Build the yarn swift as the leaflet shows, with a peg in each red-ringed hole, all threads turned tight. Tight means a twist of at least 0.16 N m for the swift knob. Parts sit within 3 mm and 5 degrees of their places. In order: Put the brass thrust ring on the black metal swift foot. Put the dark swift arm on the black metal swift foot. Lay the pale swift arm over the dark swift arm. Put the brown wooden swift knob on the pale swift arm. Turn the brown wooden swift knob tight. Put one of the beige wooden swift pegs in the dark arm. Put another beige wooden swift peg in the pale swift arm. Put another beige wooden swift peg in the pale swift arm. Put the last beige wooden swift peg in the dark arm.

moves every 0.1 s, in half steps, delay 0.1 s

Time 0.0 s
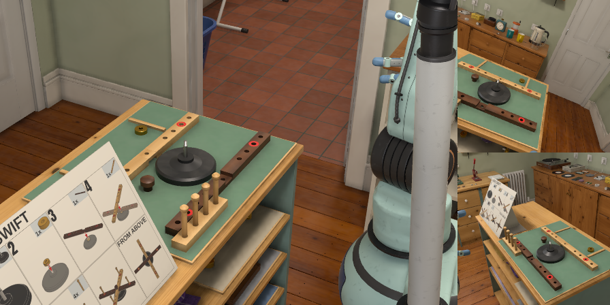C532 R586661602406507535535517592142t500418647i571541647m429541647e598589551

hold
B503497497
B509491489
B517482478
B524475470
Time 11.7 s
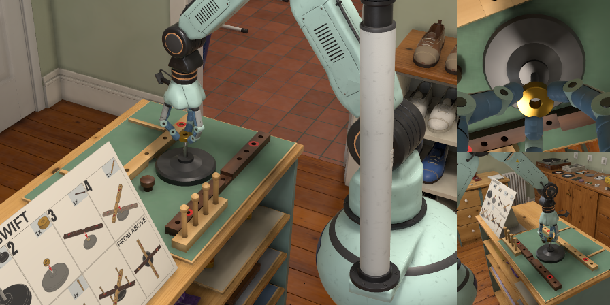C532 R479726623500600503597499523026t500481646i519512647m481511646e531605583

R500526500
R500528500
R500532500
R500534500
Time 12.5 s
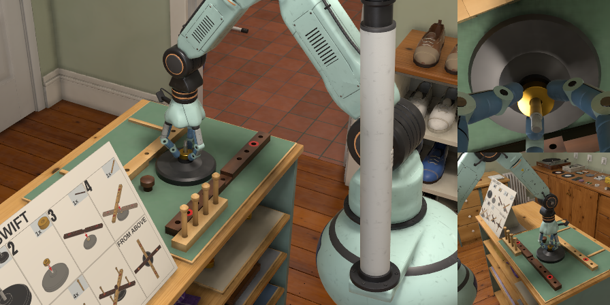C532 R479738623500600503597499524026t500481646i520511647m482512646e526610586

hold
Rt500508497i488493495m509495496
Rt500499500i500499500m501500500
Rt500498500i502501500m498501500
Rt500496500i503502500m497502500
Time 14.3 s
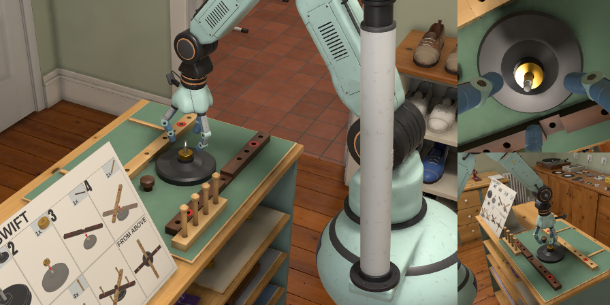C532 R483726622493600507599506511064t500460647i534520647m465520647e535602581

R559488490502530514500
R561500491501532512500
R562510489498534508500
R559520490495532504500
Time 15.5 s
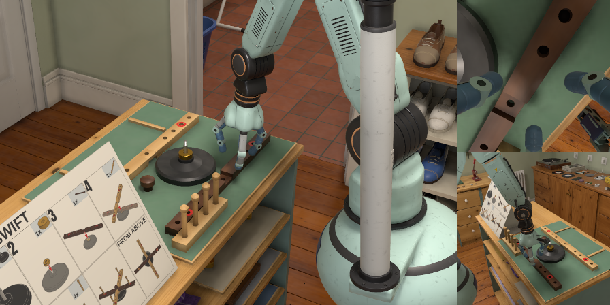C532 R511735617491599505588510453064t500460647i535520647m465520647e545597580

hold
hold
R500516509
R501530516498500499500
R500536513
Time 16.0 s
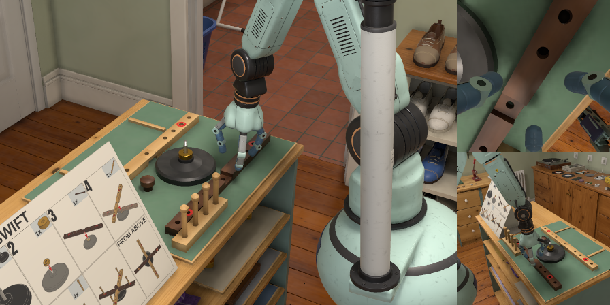C532 R511738618491600505588510453064t500460647i535520647m465520647e543599583

R499532506
R501530503
R502526501501500498500
R500516500
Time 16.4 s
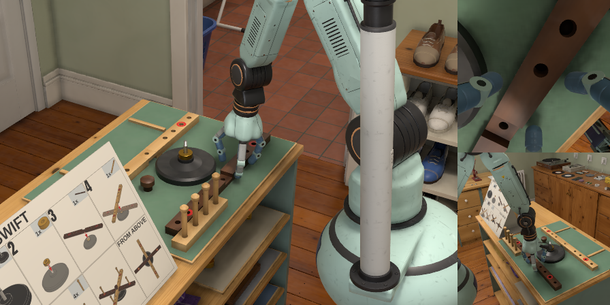C532 R511744619492600504588509453064t500460647i535520647m465520647e540602587

hold
hold
Rt500506500i494496500m506497500
Rt500512500i489493500m511494500
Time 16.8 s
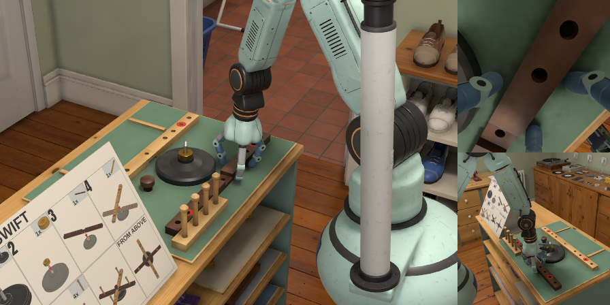C532 R511746619493600504588509453064t500460647i535520647m465520647e538604588

Rt500512500i489493500m511494500
Rt500506500i489493499m511493499
Rt500497499i489493499m511493499
Rt500510496i489493495m510493495
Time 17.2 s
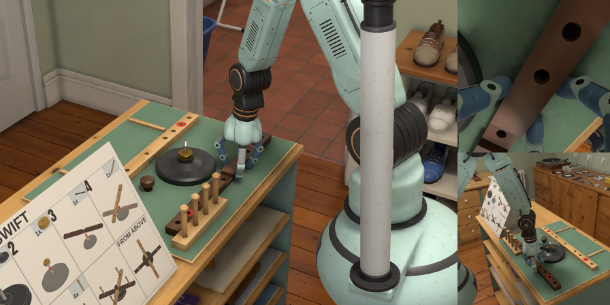C532 R511746619492600504588509453042t500468647i523515647m477515647e538604588

Rt500520493i482488489m517489490
Rt500528489i478486485m521486485
Rt500527489i484485488m516485488
Ri486485489m514485489
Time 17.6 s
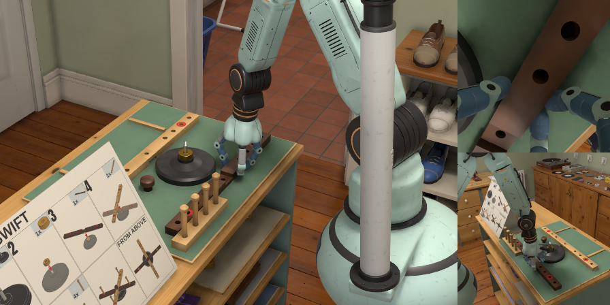C532 R511746619492600504588509453025t500469647i508513641m491513641e538604588

Ri489485491m511485491
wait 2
R502488501494500504500
R502472501487500507500
R495452502484500510500
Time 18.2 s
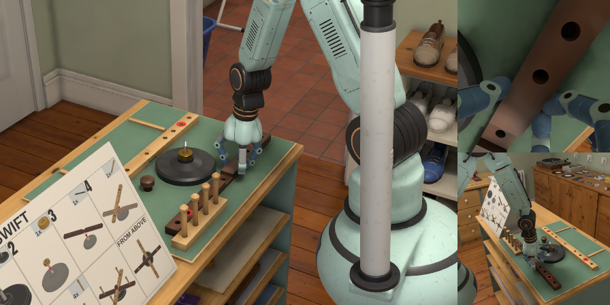C532 R511744619491600501588509453024t500469647i507513641m493513641e541602588

R484434501487498509500
R462422496493498505500
R443424493496498503500
R428440492499496502500
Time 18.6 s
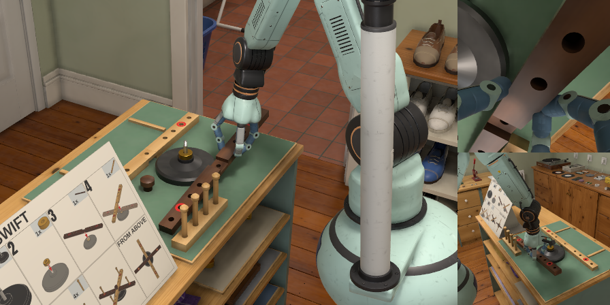C532 R507732619486599494588510453024t500469647i506513640m493513641e546598583

R422458494
R436476494
R457490496
R479498498
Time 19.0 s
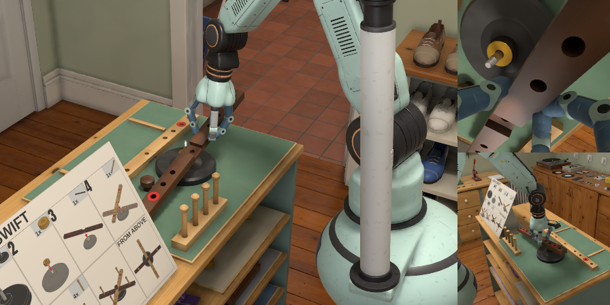C532 R492722618486599494588509454024t500469647i506513640m493513641e544597579

hold
hold
R500498500499498502500
Ri493485492m509486492
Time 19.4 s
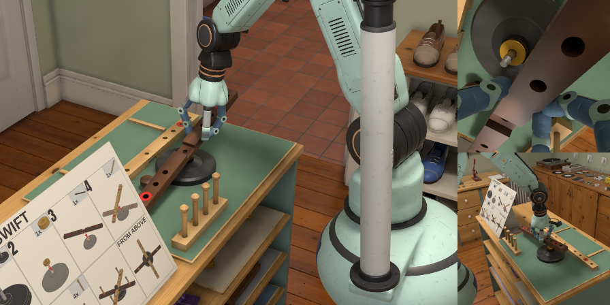C532 R489722617486599494588510454024t500469647i506513640m493513641e543598579

hold
R502500501
R500500504
R500498509497500501500
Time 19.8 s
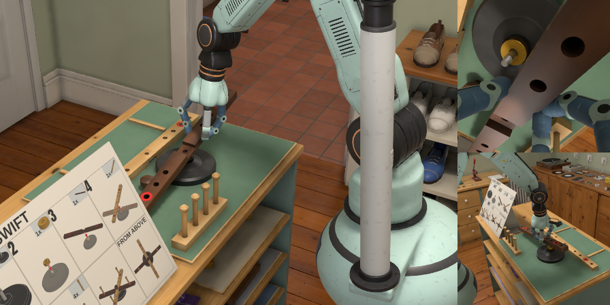C532 R489722617485599494589510455024t500469647i506513640m494513641e543598579

R500498513495500502500
R499500515494500504500
R498500521494500504500
R501498525491498504500
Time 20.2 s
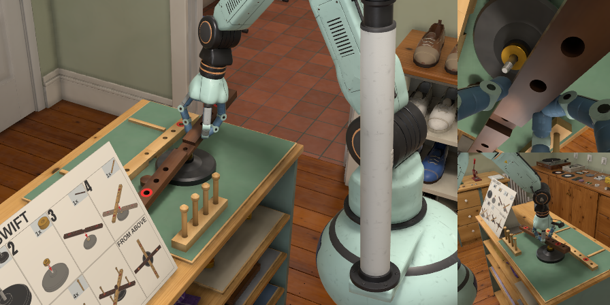C532 R489722620484598491589510455024t500469647i506513640m494513641e542599581

R501498530489498503500
R499498533489498503500
R497498532489498503500
R500500531489498503500
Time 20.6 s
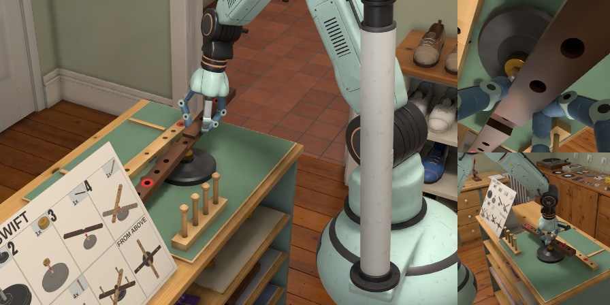C532 R488722626482597483589509455024t500469647i506513640m494513641e541602587

R501500530491500504500t500527489i493484493m508485492
R498498526491500504500
R499498520494500504500
R499500515495498502500
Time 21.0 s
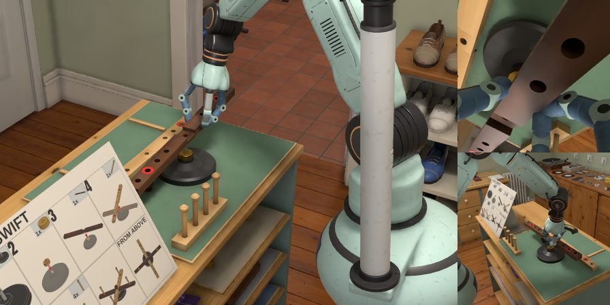C532 R488722632480595476589508455024t500469647i506513641m494513641e540605593

R501500512496498503500
R500500509496500503500
hold
hold
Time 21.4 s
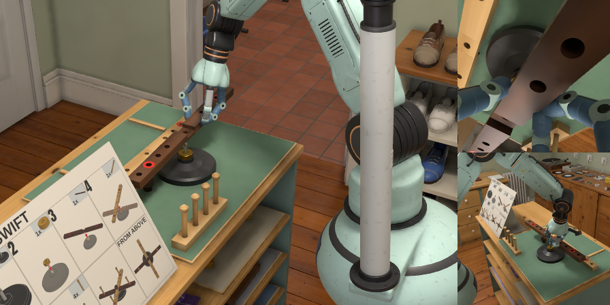C532 R488722635478594473589508455024t500469647i506513641m494513641e540607596

hold
hold
R500506500497500501500
R500514500495500502500
